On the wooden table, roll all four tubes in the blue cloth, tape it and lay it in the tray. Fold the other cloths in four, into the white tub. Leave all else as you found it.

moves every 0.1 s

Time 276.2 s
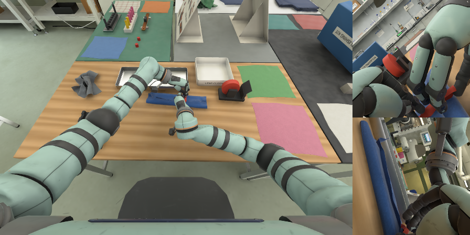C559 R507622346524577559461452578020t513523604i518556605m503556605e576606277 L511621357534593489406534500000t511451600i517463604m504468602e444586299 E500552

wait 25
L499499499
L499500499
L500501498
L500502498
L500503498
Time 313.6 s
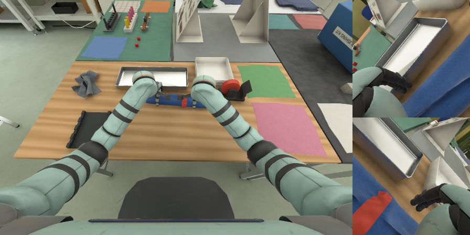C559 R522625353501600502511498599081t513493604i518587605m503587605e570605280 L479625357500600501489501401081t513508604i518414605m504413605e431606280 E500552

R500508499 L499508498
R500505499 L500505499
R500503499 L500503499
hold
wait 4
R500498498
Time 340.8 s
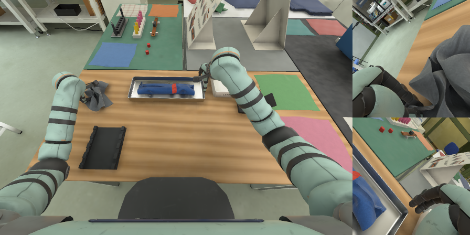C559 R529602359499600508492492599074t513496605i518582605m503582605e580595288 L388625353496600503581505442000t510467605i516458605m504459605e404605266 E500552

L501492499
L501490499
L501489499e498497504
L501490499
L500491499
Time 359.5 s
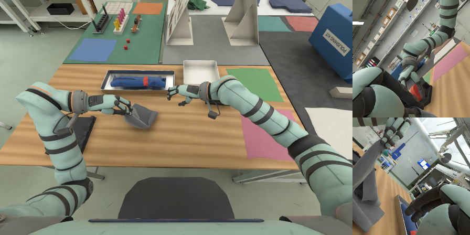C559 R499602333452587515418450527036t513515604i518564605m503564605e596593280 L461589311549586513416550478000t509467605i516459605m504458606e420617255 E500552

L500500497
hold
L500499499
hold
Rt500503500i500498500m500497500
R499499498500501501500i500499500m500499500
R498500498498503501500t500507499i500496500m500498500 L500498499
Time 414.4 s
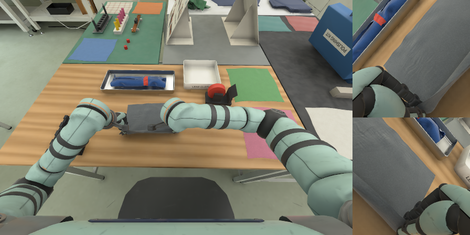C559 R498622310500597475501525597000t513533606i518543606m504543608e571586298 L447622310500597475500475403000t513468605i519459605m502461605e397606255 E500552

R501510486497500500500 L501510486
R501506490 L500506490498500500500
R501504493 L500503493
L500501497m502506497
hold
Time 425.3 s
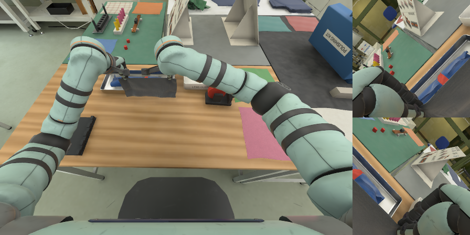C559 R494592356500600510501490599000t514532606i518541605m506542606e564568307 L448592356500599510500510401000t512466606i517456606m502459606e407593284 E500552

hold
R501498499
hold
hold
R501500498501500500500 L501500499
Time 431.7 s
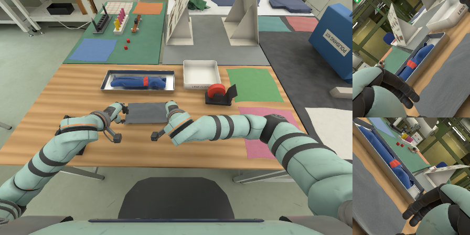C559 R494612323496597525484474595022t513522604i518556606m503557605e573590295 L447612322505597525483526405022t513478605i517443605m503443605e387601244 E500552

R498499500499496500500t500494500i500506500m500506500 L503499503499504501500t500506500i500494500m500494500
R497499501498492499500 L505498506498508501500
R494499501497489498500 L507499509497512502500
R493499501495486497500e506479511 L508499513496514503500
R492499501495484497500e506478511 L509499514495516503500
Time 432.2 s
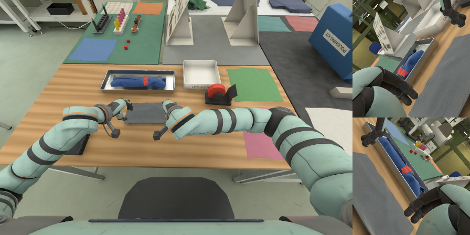C559 R491612323495598520467480592033t513517604i518562606m503562605e576583299 L450612326505598520466520408034t513484605i517438605m503437605e385596252 E500552

R491498502495483497500 L510498514495517503500
R491498502495483497500 L510498514495516503500
R492499501495484498500 L510498515495516502500
R492499501495483498500 L510499515496517502500
R491499502495483497500 L510499514496517503500
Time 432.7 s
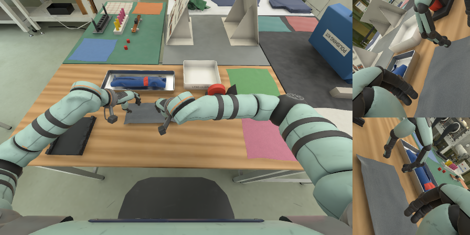C559 R486612324496600509438491578034t513516604i518562606m503562605e577574303 L456613334504600509437509423034t513484605i517438605m503437605e385588266 E500552

R491500501495484497500 L510499513495516503500
R491501501495483498500 L511500512495516503500
R491501501495483498500 L511501511496517502500
R491502501498483499500 L511502509498517501500
R490503501500483500500 L510503507500517501500
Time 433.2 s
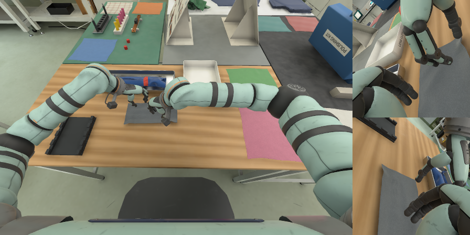C559 R480614325500600500416500554034t513516604i518562606m503562605e574569305 L461614341500600500415500447034t513484605i517438605m503437605e391583278 E500552

R489504501500483500500 L510504505500517500500
R489505500500482500500 L510505504500517500500
R489506500500482500500 L510506504501518500500
R490507500500483500500 L510506503500518500500
R490506500500484500500 L510506503500516500500
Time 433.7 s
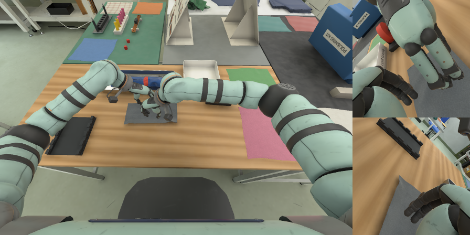C559 R474618326500600500403500523034t513516604i518562606m503562605e568569306 L466618344500600500402500478034t513484605i517438605m503437605e398584285 E500552

R491505500500485501500 L510506502500514500500
R493504500501488501500 L508504501501512500500
R495503499501490500500 L506502501501509500500
R497501499500493500500 L504501501500506500500
R499500499500496500500 L502500500500503500500
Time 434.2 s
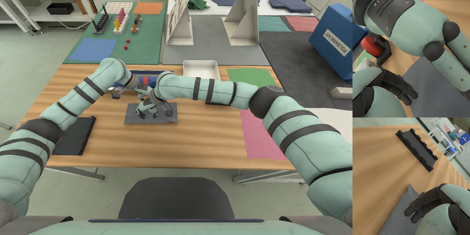C559 R470621326500600500400500502034t513516604i518562606m503562605e563571306 L470621345500600500400500499034t513484605i517438605m503437605e404584289 E500552

R500500499
L501499499500501501500
hold
L501498499500500500500
hold
R501500499 L500500499
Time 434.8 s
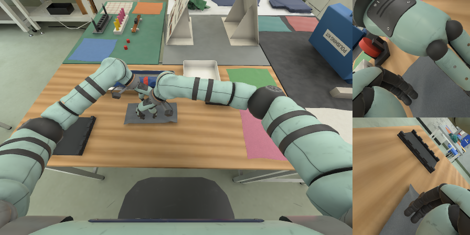C559 R470621326500600500400500500034t513516604i518562606m503562605e562571306 L470621345500600500400500501034t513484605i517438605m503437605e405584290 E500552

R501503499 L500503499
R501507499500500501500 L501507499500500499500
R501510499500500502500 L501510499
R502510499500500502500 L501509499501500499500
R502507499 L500507499
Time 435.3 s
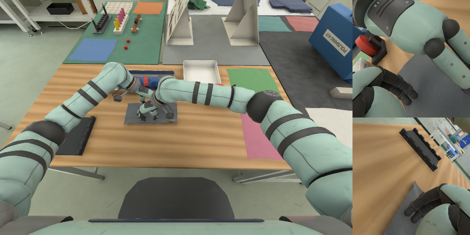C559 R470626326498600500400498500034t513516604i518562606m503562605e563575304 L470626345502600500400502501034t513484605i517438605m503437605e405587288 E500552

R501505498501500501500 L500505499
R500502498 L501502498
R500500499 L501500498
hold
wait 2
R501499499t500503500i500496500m500497500 Lt500496500i500503500m500503500
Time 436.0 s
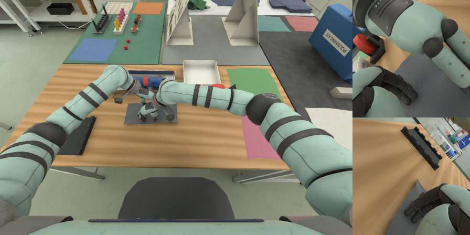C559 R470628326497600500400497500034t513516604i518562606m503562605e563576304 L470627345501600500400501501034t512484605i517438605m503437605e406588288 E500552

Rt500505500i500494500m500495500 Lt500494500i500505500m500505500
R501500499i500494500m500495500 Li500505500
Rt500504500i500494500m500495500 Lt500495500i500505500m500505500
Rt500504500i500494500m500495500 Lt501495500i500506500m500505500
Rt500504500i500494500m500495500 Lt501495500i500506500m500505500
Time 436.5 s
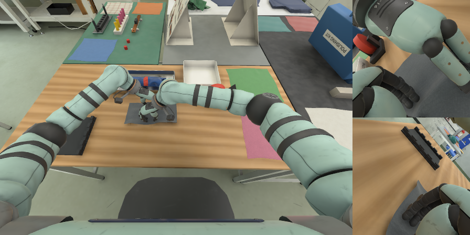C559 R470628327497600500400497500022t513520604i518554606m503556605e563576304 L470627345501600501400501501022t512478605i517444606m503444605e406588288 E500552

Rt500504500i500494500m500495500 Lt500495500i500506500m500505500
Rt500505500i500493500m500494500 Lt500495500i500506500m500505500
Rt500505500i500493500m500494500 Lt500494500i500506500m500505500
Rt500505500i500493500m500494500 Lt500494500i500507500m500505500
Rt500505500i500492499m500494500 Lt500493500i500507500m500506500
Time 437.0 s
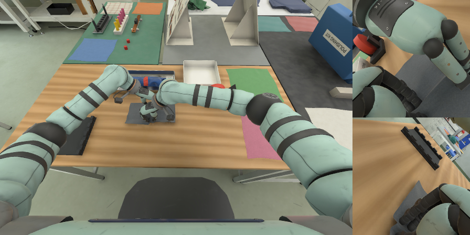C559 R470628327497600500400497500009t513525605i518546606m503547606e563576304 L470627346502600501400502501009t513473605i517452606m503451605e406588288 E500552

Rt500506500i500492498m500494500 Lt500492499i500507499m500506500
Rt500507500m500494500 Lt500492499i500508498m500506500
Rt500507500m500494500 Lt500491499m500506500
Rt501504499i499497499m501498499 Lt500495499i500503499m500506499
Rt502514496i498492497m501494497 Lt501490497i499506498m500503498
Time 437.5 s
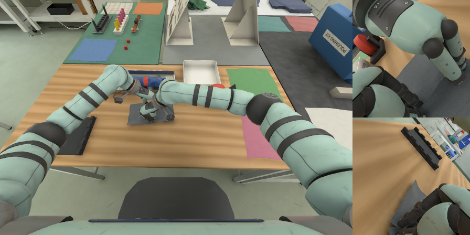C559 R470627327497600500400497500000t512528606i518540605m503542607e563576304 L470627346502600501400502501001t512470606i518457606m503457606e406588288 E500552

Rt503523491i497487494m501491495 L500501500t502480493i498513495m501506497
Rt504529487i497483491m501489494 Lt503471488i498518491m501509495
Lt503469486i499520490m501510495
hold
hold
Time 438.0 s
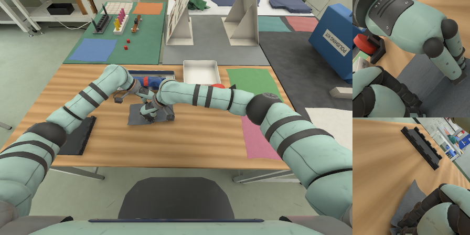C559 R470627327497600500400497500000t512529605i518539604m503541606e563576304 L470627346502600501400502501000t513469606i518457606m501459606e406588288 E500552

R500499499 L500499499
R500497499 L500497499
R500493499 L501493499
R501488498500500499500 L501489499
R501486498 L501486499500500501500
R501485499500500499500 L501484499
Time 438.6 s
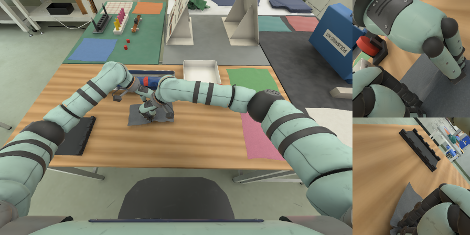C559 R470624326498600500400498500000t512530605i518539604m503540605e563573305 L470624345501600500400501501000t513469606i518457606m501459606e405586289 E500552

R500486499500500499500 L501486499
R500489499500500499500 L500489499
R501492499 L500492499500500501500
R501494499 L501494499
L501496499
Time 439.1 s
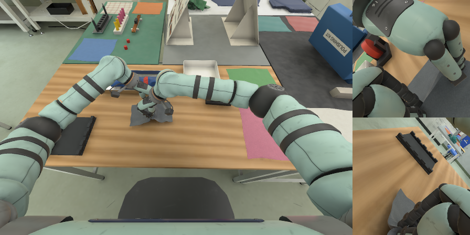C559 R470619326500600500400500500000t512530605i518539604m503540605e563570306 L470619345500600500400500501000t513469606i518457606m502459606e404583290 E500552

hold
hold
hold
R500494499 L501495500
R500489499 L501489500500499500500
R501482499501499500500 L500482500501499500500
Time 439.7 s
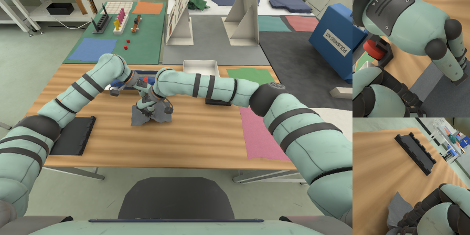C559 R470617327500600500400500500000t512530605i518539604m503540605e563569307 L470616346500600500400500500000t513469606i518457606m502459606e403582290 E500552

R500475500502499500500 L500475500502499500500
R499469502502499500500 L500468501502499500500
R499466503502498500500 L498466503502498500500
R496467507503498500500 L494467507503498500500e498486506
R491469512504497500500 L490469512504497501500
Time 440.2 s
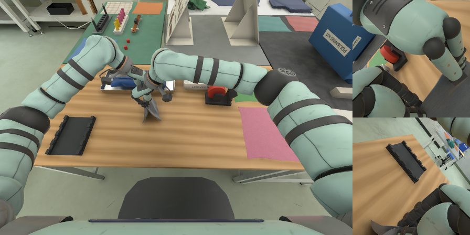C559 R468601329500600505400500497000t512530605i518539604m503539605e562559310 L468601348500600505400500497000t513469606i518457606m502459606e400574293 E500552

R487475516504496500500 L485475516504496501500
R484480519505495501500 L481480520505495500500
R482484521506495501500 L480484522506495501500
R482486522506495501500 L479485523505495501500
R483486523505495501500 L479486522505495501500
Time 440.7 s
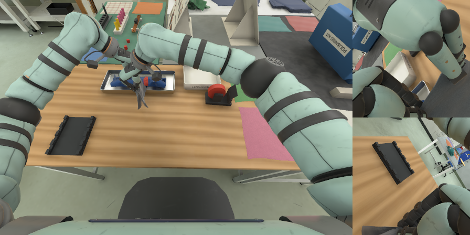C559 R459590341498599513401500488000t512530605i518539604m503539605e549553310 L458590360498599513401500488000t514469606i518457606m502459606e399567295 E500552

R483486523505495501500 L480487522506495501500
R483487521506496501500 L481487521505495501500
R485488519506496501500 L483488518504495501500
R489490515504497501500 L486490514504496501500
R492493511503498501500 L490491511504497501500
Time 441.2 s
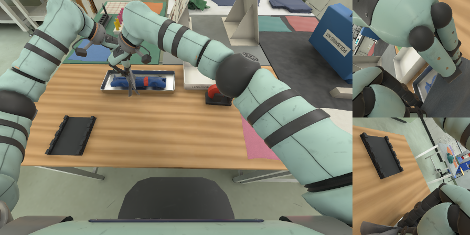C559 R450584353495598521402500480000t511530605i518539604m503539605e532548306 L447584371495598521402500479000t513469606i518457606m502459606e399563296 E500552

R495495507503498500500 L494493507
R497496503502499500500 L497496504502499500500
hold
R502498499t504527488 L501498499
L501498499500500501500
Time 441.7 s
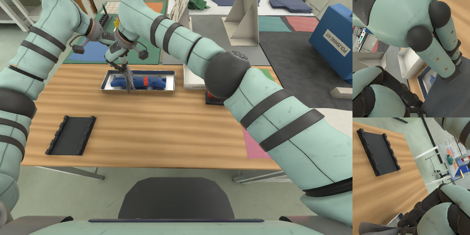C559 R448583355495597523403500478000t511530605i518539605m503539605e526546304 L445583374495597524403501478000t513469606i518457606m502459606e400563296 E500552

R502498498
hold
hold
hold
hold
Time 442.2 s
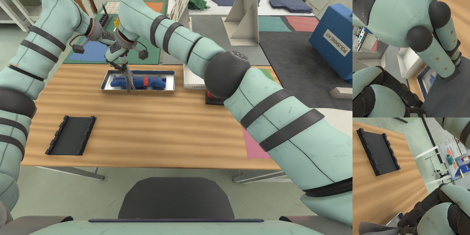C559 R448583356495597523403500478000t511530605i518539605m503539605e526545304 L445583374494597524403500478000t513469606i518457606m502459606e400562297 E500552

hold
hold
hold
hold
hold
hold
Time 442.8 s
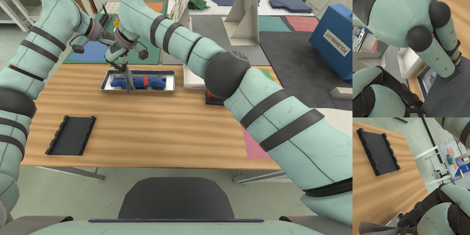C559 R448583356495597523402500478000t511530605i518539605m503539605e526546304 L445583374494597524403500478000t513469606i518457606m502459606e400562297 E500552

hold
hold
B501498499
B508491492
B517481481
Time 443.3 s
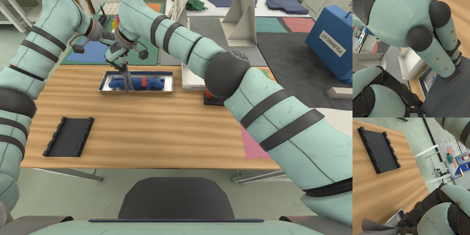C558 R449583356495597524403501478000t511530605i518539605m503539605e527546305 L446583375495597524403501478000t513469606i518457606m502459606e400563297 E500552

B526470471
B532463464
B534460462
B532463464
B526471472
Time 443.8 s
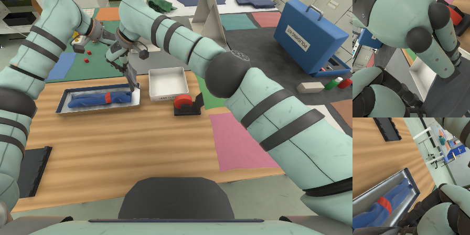C559 R448583355494597523402499478000t512530605i518539605m503539605e522545301 L445583373494597523403499478000t513469606i518457606m502459606e395562292 E500552

B516481482
B506492492
hold
L496498496500500499500
hold
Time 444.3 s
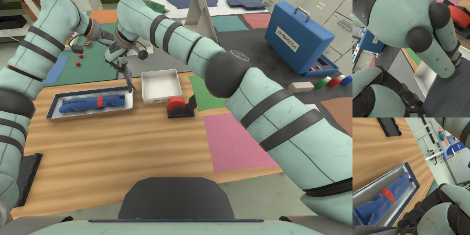C558 R448583356495597524403500478000t512530605i518539605m503539605e527546305 L445583374495597524403500478000t513469606i518457606m502459606e400562297 E500552

hold
hold
hold
hold
hold
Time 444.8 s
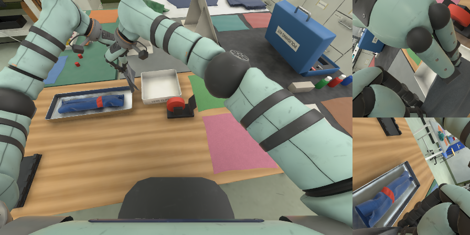C559 R448583355495597523402500478000t512530605i518539605m503539605e526546304 L445583374495597524403500478000t513469606i518457606m502459606e399562296 E500552

hold
hold
hold
hold
hold
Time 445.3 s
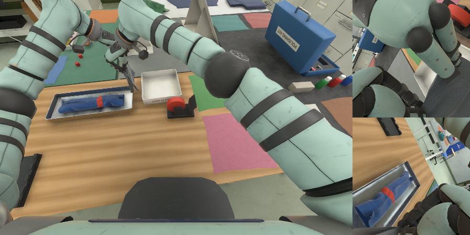C559 R448583356495597523402500478000t512530605i518539605m503539605e526546304 L445583374495597524403500478000t513469606i518457606m502459606e400562296 E500552

hold
R502501497 L501501498
R502505497500501501500 L502505498500501501500
R503511497500502503500 L503511499500502503500
R504516498500503504500 L504517499499503504500
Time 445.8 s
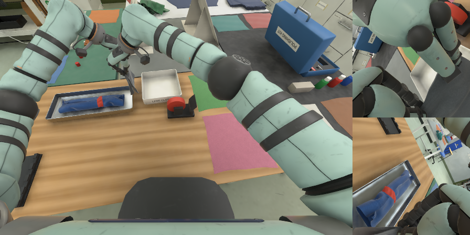C559 R448587355493597523402497480000t512530605i518539605m503539605e529548305 L446587374493597523402497480000t513469606i518457606m502459606e400564297 E500552

R508519499499503504500 L509519500499503504500
R514519499499503504500 L514518501499503504500
R520513500 L520513501
R526507502 L525507502500500502500
R528504502500500501500 L527504503
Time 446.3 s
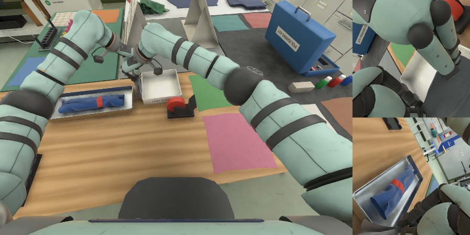C559 R458596356489597523402493483000t512530605i518539605m503539605e541557308 L455596375488597522402492483000t513469606i518457606m502459606e407567299 E500552

R528504502 L528504504
R527505503499500501500 L528504503
R526506503 L527505503
R525509503 L525508503501500501500
R524512503e517507499 L523512503
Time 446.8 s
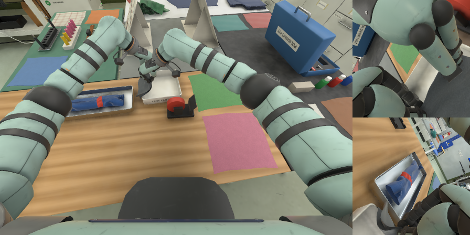C559 R472600359488597522402491484000t512530605i518539605m503539605e554563308 L469600378487597522402491483000t514469606i518457606m502459606e417568303 E500552

R521513502 L520513502
R518512501 L518512501
R515510501 L515510501
R512508501 L511508501
R508505499 L507505500
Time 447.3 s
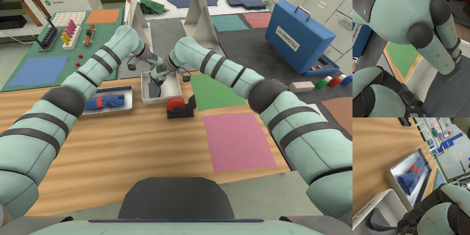C559 R480607360488597522402491483000t512530605i518539605m503539605e561567307 L477607379487597522402491483000t514469606i518457606m502459606e424570305 E500552

R504502499 L505502499
R502500499
hold
hold
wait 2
R502499499 L501500499
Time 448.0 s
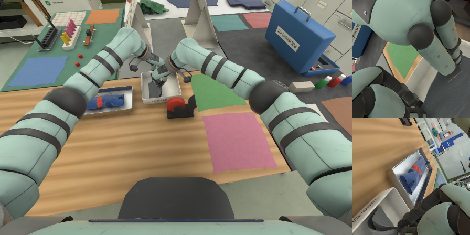C559 R481608360488597522402491483000t512530605i518539605m503539605e562568307 L478608379487597523402491483000t514469606i518457606m502459606e425571305 E500552

R504501499 L503502500
R507505500 L507505500500500499500
R509509501 L510508501
R512511501501500499500 L512511501
R513512501 L512512501
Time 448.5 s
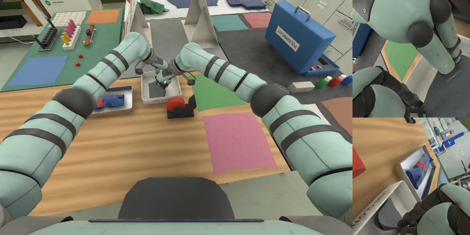C559 R485613361489597523402492483000t512530605i518539605m503539605e564570306 L483613380488597522402492483000t514469606i518457606m502459606e429572305 E500552

R512514501500500499500 L512513501501500499500
R512514501500500499500 L511514501501500498500
R510513501500500498500 L509514501
R508513500 L508512500501500498500
R505511499501500498500 L506510499
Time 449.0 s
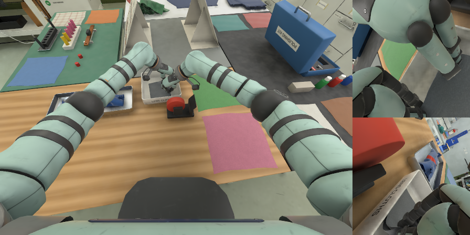C559 R491621362491597523402495483000t512530605i518539605m503539605e565574304 L488621382491597523402495483000t514469606i518457606m502459606e436574305 E500552

R504508499 L504508499500500499500
R503504499500500499500 L502504499500500499500
R502502499 L501502498
hold
L500500499
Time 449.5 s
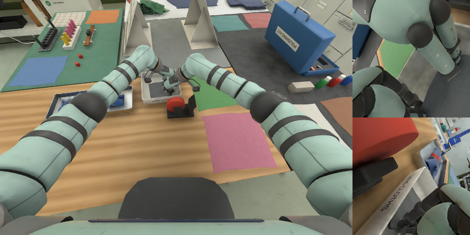C559 R492623363492597523401496483000t512530605i518539605m503539605e565575304 L489623382492597523402496483000t514469606i518457606m501459606e438575305 E500552

hold
hold
hold
Rt503519492i498491495m500498497 Lt501478491i498512495m502504497
Rt502504498i500505500m500509500 Lt500495496i500498499m502493499
Rt501494499i500514501m500517501 Lt500506499i501488501m501487500
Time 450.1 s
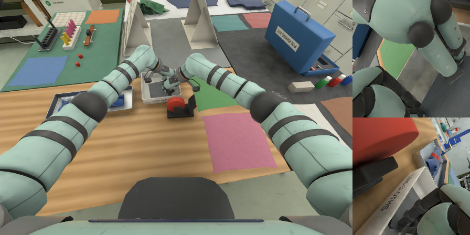C559 R492624363492597523401496483000t511532604i519542605m503544605e565575304 L489624382492597523402496483001t513469605i515456606m503455605e438575305 E500552

Rt501491500i500514500m501515500 Lt500508499i503489499m501488500
R500498498t501490501i499514500m501511500 Lt500510500i502487499m501490500
Rt500495501i499507500m500503500 Lt500505500i501494499m501495500
Ri499502500 Li500498500m500498500
hold
Lt500499500
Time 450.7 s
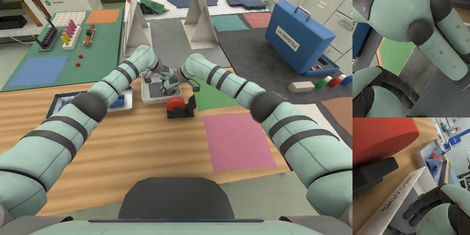C559 R492624363492597523401496483021t512522605i517556605m503556605e565575304 L489624382492597523402496483021t513478604i518444605m504444605e438575305 E500552

L499497498
R499498499
hold
hold
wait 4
L499498497
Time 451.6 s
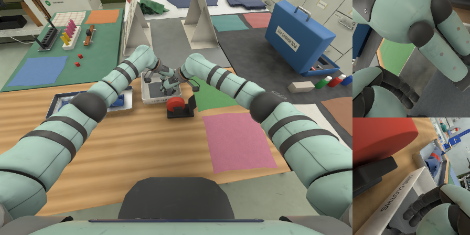C559 R491624363492597523401496483021t512522605i517556605m503556605e565575304 L489624382492597523402496483020t513477604i518444605m503444605e438575305 E500552

hold
L500498498
hold
R501497498 L500497498
R501494497 L500494497
R501490496 L500490496
